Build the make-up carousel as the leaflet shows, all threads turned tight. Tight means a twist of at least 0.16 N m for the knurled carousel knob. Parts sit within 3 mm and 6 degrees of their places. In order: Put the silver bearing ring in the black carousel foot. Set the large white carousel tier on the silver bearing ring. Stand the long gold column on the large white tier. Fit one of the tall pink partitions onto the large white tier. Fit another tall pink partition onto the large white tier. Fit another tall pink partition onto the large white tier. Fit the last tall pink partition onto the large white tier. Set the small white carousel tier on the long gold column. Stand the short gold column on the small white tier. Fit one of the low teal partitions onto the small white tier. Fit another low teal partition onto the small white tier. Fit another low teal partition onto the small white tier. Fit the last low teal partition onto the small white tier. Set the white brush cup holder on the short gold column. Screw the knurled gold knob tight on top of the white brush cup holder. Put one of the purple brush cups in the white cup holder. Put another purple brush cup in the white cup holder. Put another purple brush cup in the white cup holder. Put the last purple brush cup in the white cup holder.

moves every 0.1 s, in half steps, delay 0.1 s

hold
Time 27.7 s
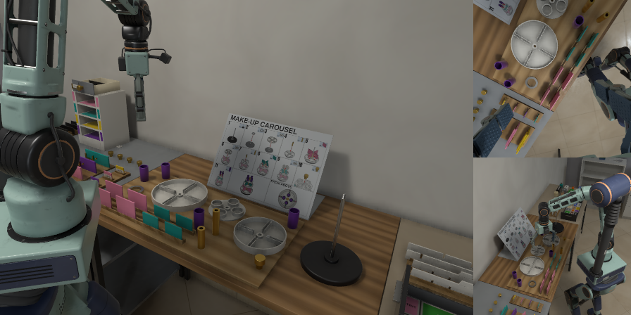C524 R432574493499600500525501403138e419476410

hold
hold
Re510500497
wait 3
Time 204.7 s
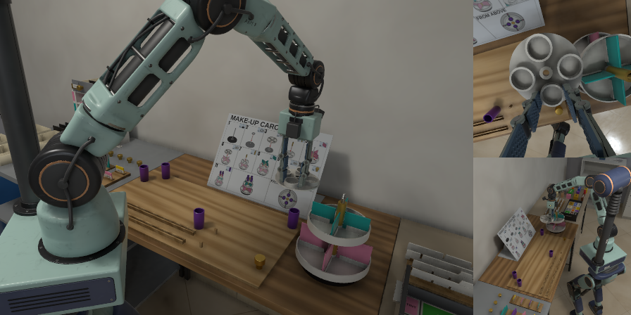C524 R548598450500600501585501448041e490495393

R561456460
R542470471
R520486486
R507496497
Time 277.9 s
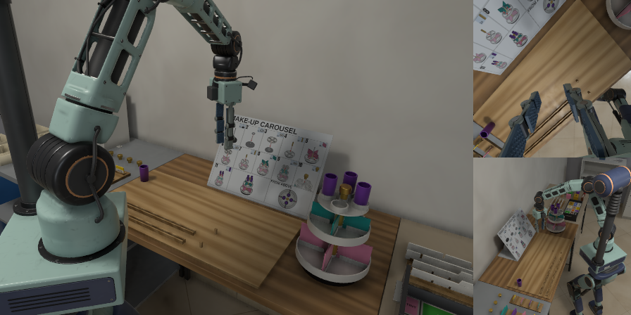C524 R491592491501600500548499412046e460487417

R420540556
R421540558
R419538559
R419538557503498501500
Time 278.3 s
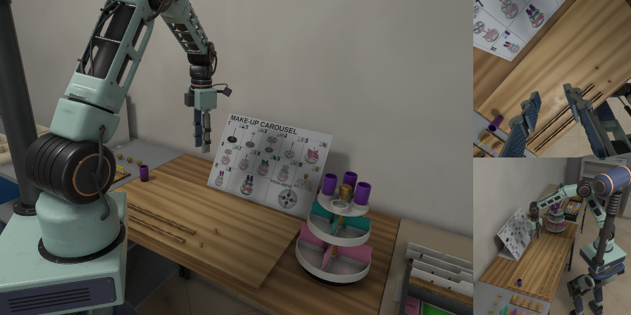C524 R473600503501600500548499412046e456492428

R420540556
R420540556
R419540557
R417540558
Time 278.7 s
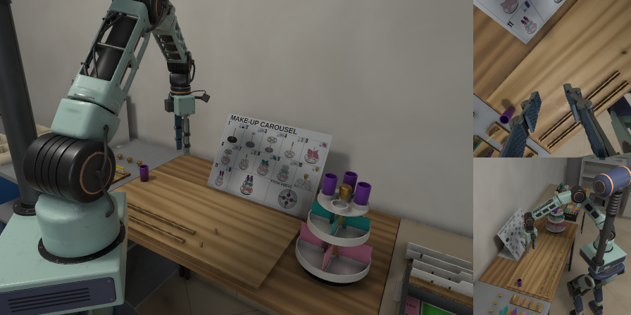C524 R455609515500600500548500412046e450500439

R419540559500498500500
R421540558
R419542557
R419542557
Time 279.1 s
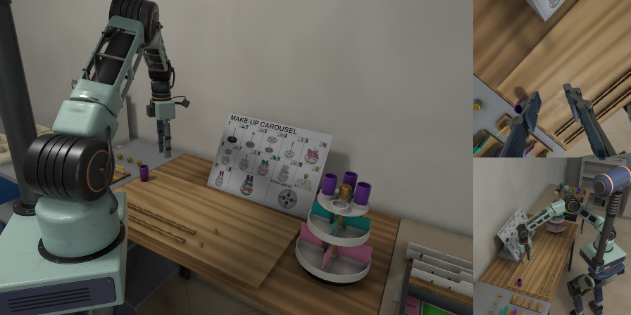C524 R437618528501600499549499413046e442512451

R419540557
R428536550
R445528538
R466518525
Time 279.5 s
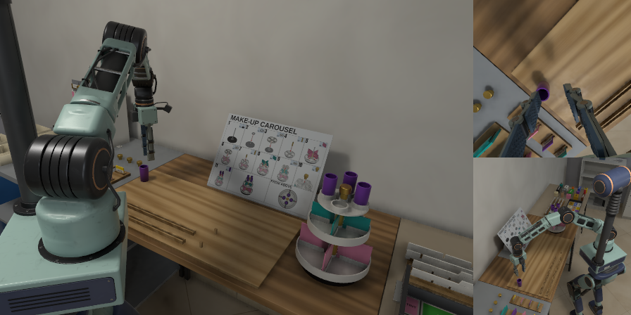C524 R420626539500600499549499413046e433526459

R484506512
R497502504
hold
hold
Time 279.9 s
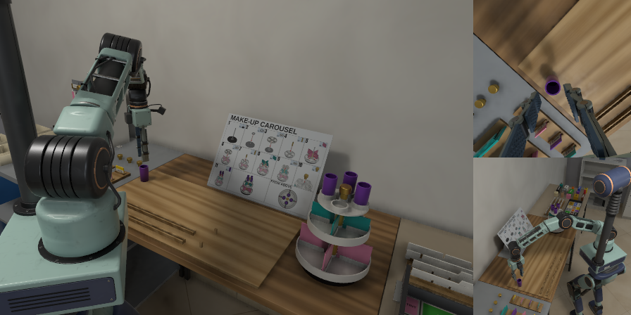C524 R417628541500600499549499413046e432528460

R500500500501498502509
hold
R500498500500500500500
hold
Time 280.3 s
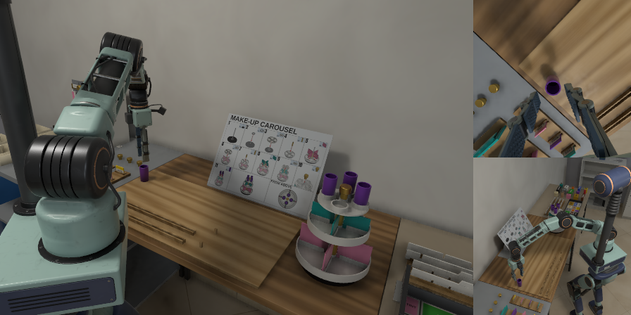C524 R417628541500600500550500413055e432527460

R500510500
R500536500
R499554498
R499556498
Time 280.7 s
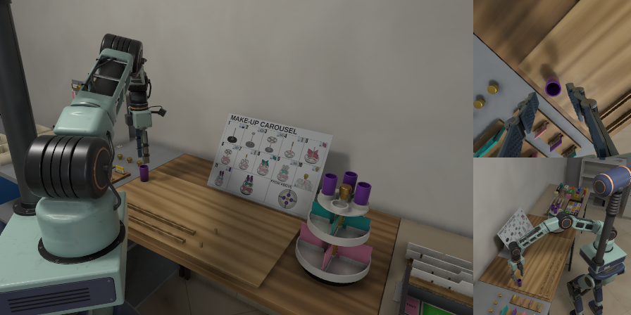C524 R417633541500600500549500413055e432531462

R500544500
hold
R500504500
hold
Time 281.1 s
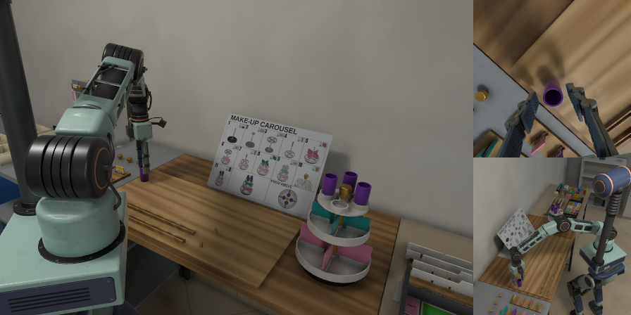C524 R417640541500600500549500413055e432534463

hold
R501500502500500500460
R500500500500500500460
R500500500500500500460
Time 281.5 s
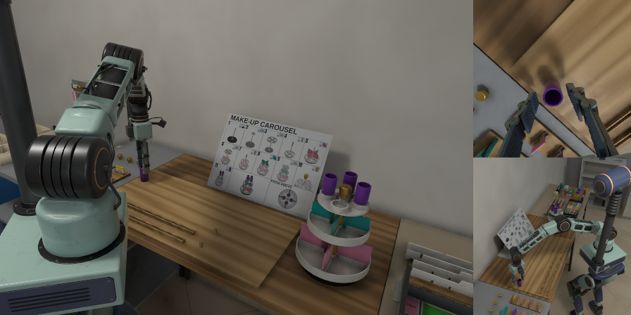C524 R417640541500600500549500413048e432534463

R500500500500500500460
R500500500500500500490
R500500500500500500490
R502490499500500500490
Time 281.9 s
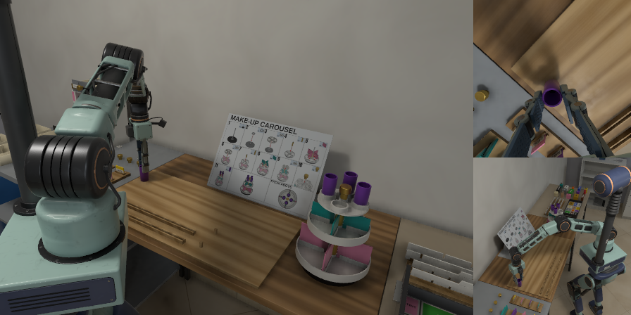C524 R417640541500600500549500413032e432534463

R504468498
R516450488
R539448466e533436471
R562454448e548426461
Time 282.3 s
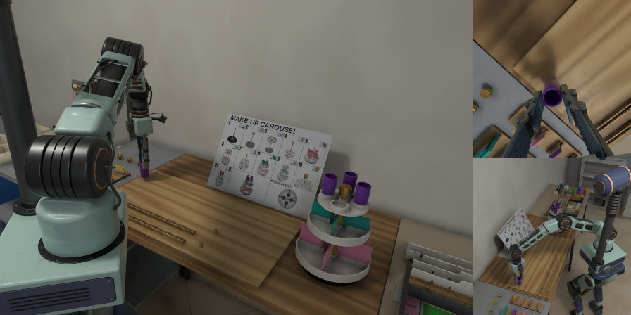C524 R420633539500600500550500413032e435524459

R571452439
R576450437498502501500
R577452434
R577454434
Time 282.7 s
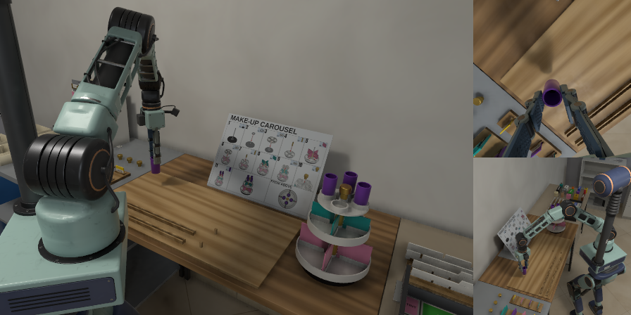C524 R436622526500600501549501413032e445508447

R577456434
R579458433
R578460432
R576464432497502499500
